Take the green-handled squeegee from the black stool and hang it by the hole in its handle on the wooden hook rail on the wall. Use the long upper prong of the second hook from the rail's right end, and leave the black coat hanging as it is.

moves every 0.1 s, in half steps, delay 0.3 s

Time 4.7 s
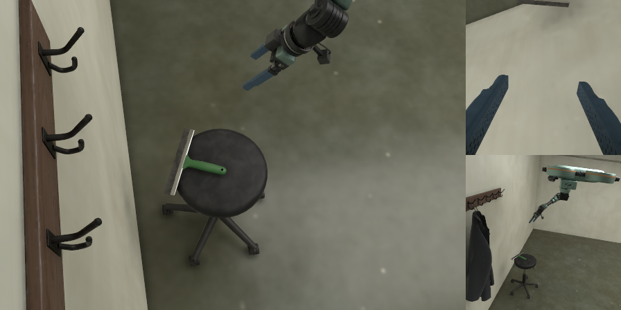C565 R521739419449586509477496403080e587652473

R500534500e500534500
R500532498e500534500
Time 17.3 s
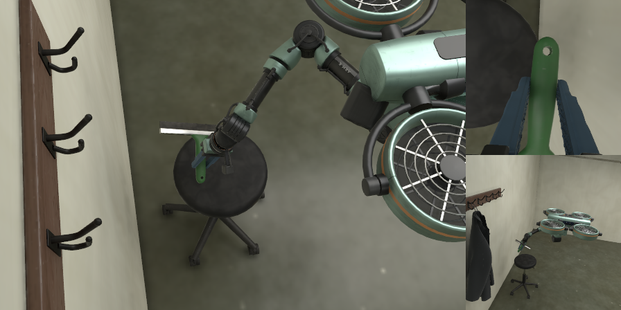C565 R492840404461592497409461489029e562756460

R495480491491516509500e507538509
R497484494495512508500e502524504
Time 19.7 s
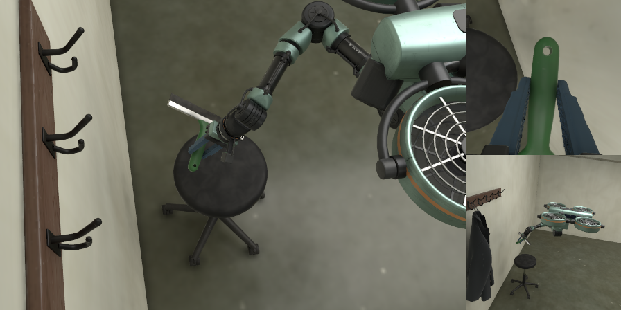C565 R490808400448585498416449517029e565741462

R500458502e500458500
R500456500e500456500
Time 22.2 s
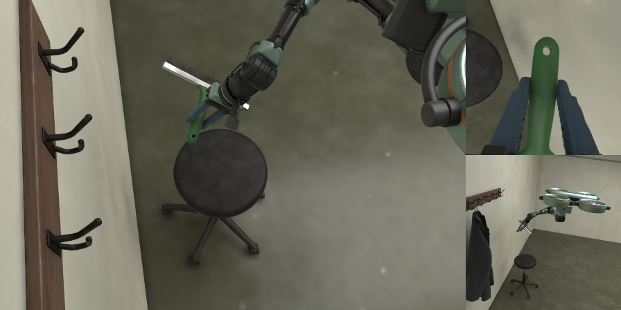C565 R490765400448585498416449517029e565697462

R500472502e500474500
R500464500e500468500
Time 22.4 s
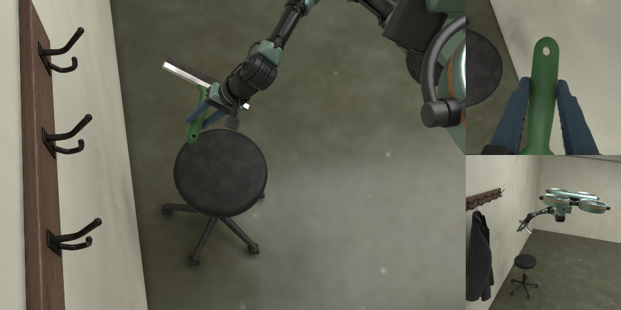C565 R490765400448585498416449517029e565697462

R500458500e500462500
R500454500e500458500
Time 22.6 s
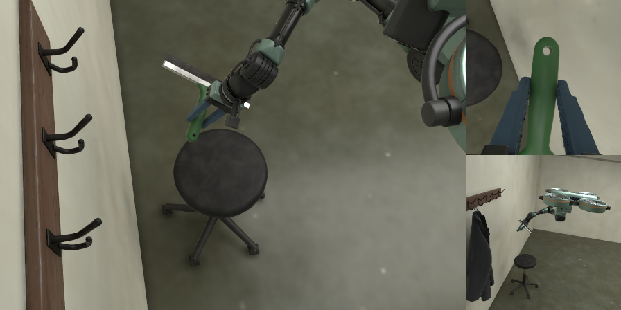C565 R490762400448585498416449517029e565693462

R500454500e500456500
R500458500e498458500
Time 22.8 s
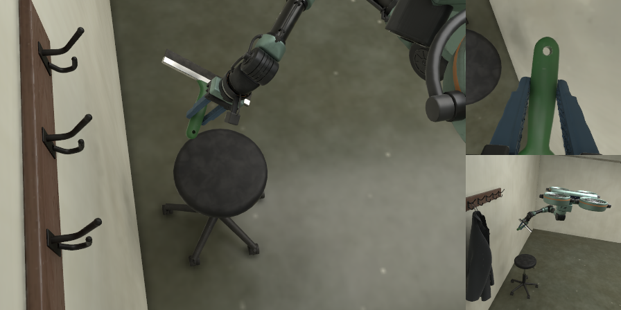C565 R490759400448585498416449517029e565691462

R500456500e498456500
R500456500e500456500
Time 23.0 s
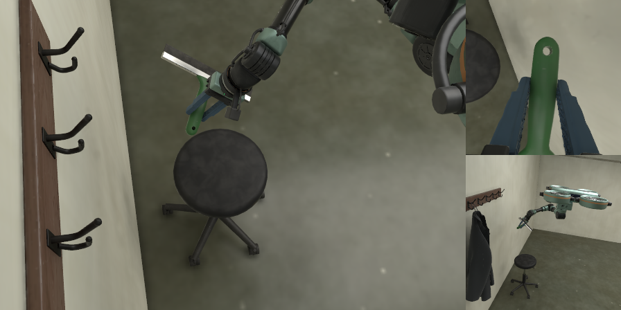C565 R490754400448585498416449517029e565687462

R500460500e498462500
R500462500e500462500
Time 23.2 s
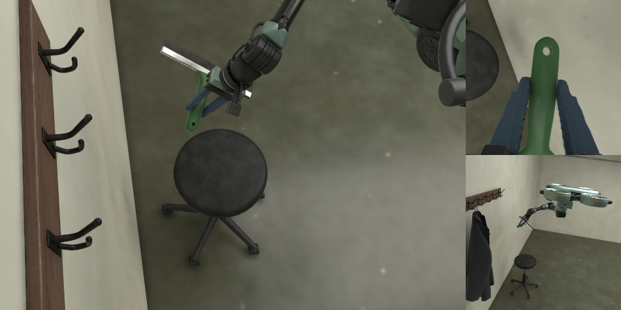C565 R490749400448585498416449517029e565682462

R500462500e498462500
R502460500e500458500
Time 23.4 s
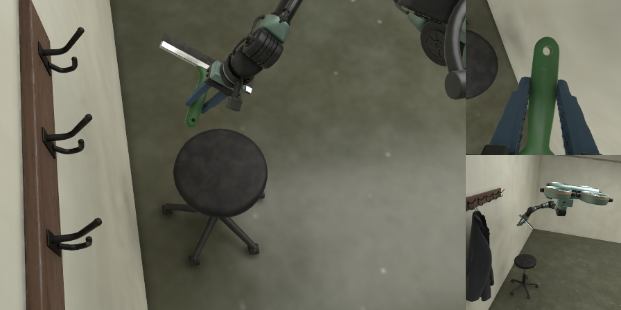C565 R490744400448585498416449517029e565677462

R502460500e500458500
R500462500e498462500
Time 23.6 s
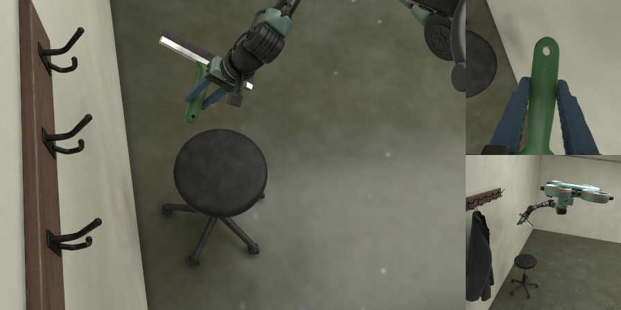C565 R490740400448585498416449517029e565673462

R500458500e500460500
R500456500e500456500
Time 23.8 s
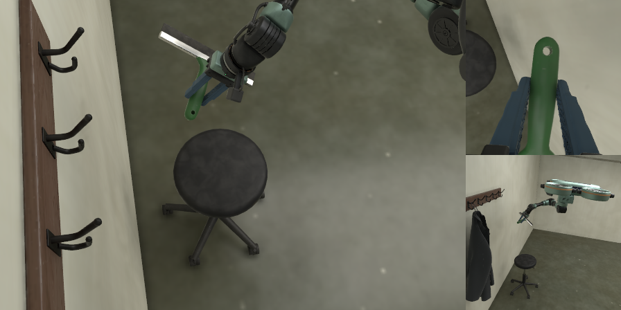C565 R490735400448585498416449517029e565668462

R500458500e498456500
R500460500e498458500
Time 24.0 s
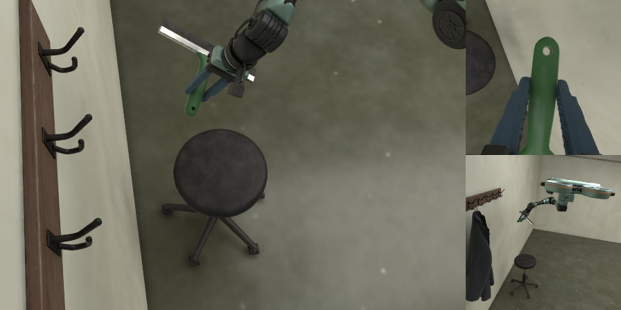C565 R490730400448585498416449517029e565662462

R500458500e500458500
R500458500e500458500
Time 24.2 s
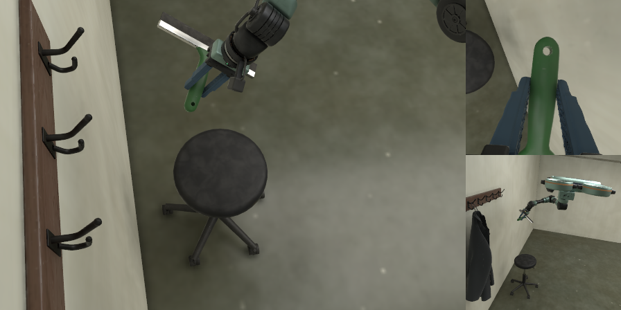C565 R490725400448585498416449517029e565657462

R500464500e498466500
R500462500e500464500
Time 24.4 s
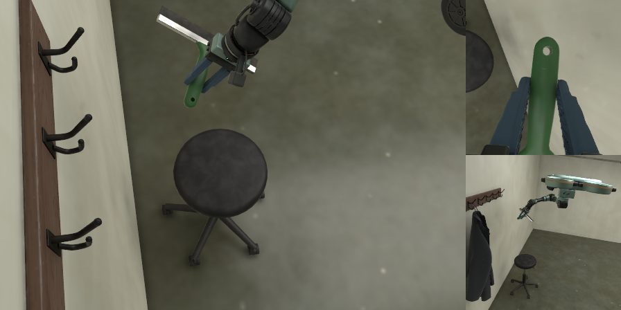C565 R490722400448585498416449517029e565655462

R500460500e500458500
R500466500e498464500
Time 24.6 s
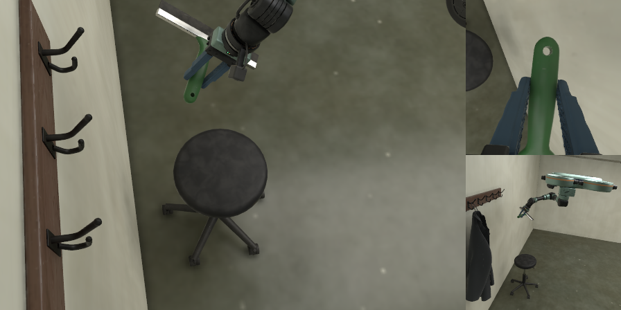C565 R490717400448585498416449517029e565650462

R502464500e500464500
R502458500e500458500
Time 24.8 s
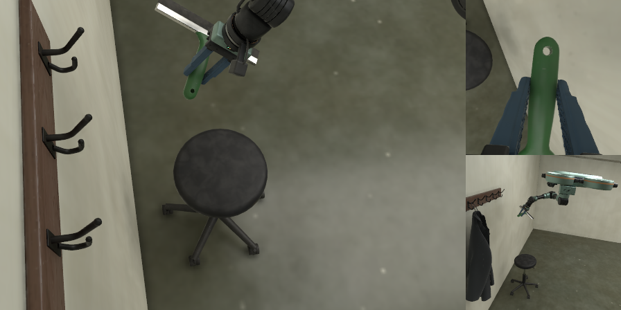C565 R490713400448585498416449517029e565646462

R500458500e500458500
R500464500e498466500
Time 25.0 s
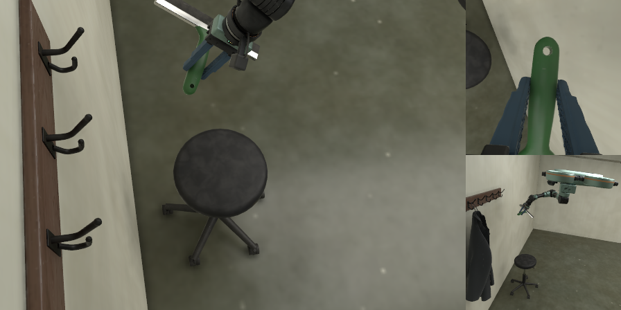C565 R490709400448585498416449517029e565642462

R500472500e498468500
R500480502e498472500
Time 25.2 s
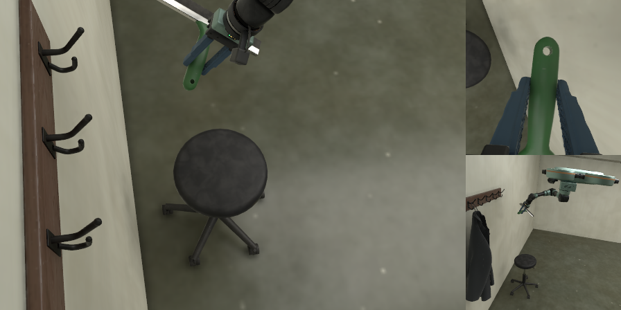C565 R490705400448585498416449517029e565638462

R500488500e498482500
hold
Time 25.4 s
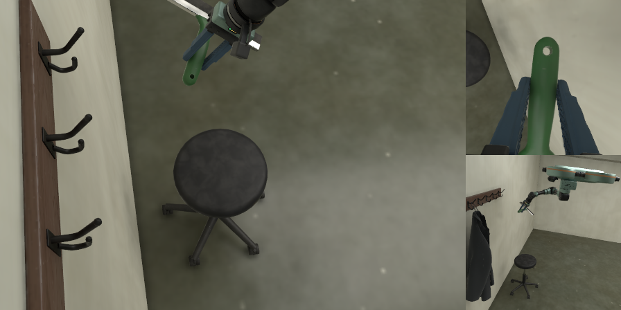C565 R490700400448585498416449517029e565634462

R500498500
hold
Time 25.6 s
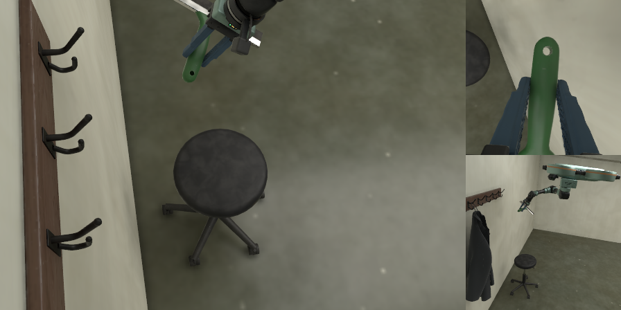C565 R490698400448585498416449517029e565630462

hold
R499486490496506502500e498516498
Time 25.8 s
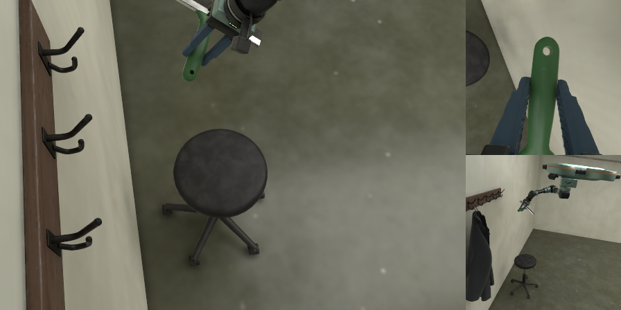C565 R490698400448585498416449517029e565630462

R496474476491512505500e496538496
R496466463487518507500e493580485
R494458457485520509500e493622467
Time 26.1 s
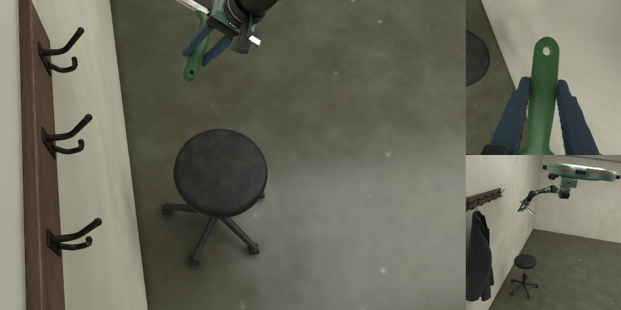C565 R490698400448585498416449517029e565631462

R493452451481524510500e490636443
R491448449479526510500e486628418
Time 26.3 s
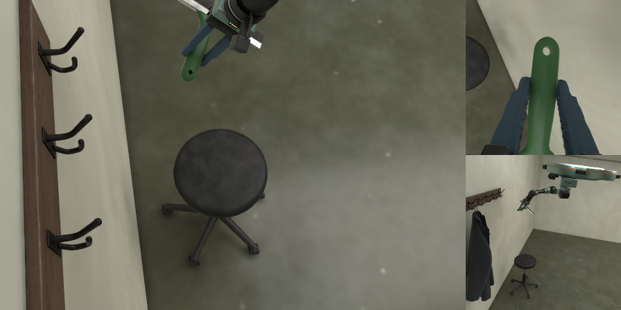C565 R489695397446584497418448522029e565634462

R491446447477526510500e484612400
R493448447477526510500e483590392
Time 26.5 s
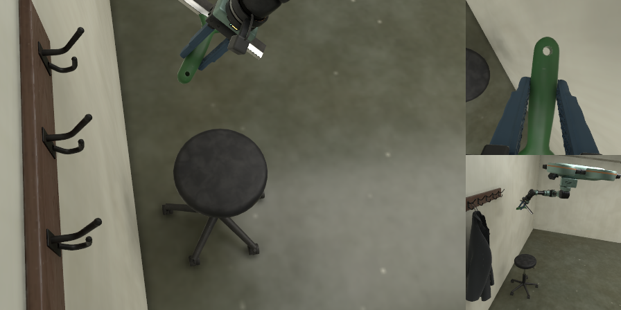C565 R488689391443582496422447535029e563655455

R493448449477526510500e485570386
R491446449477526510500e488554382
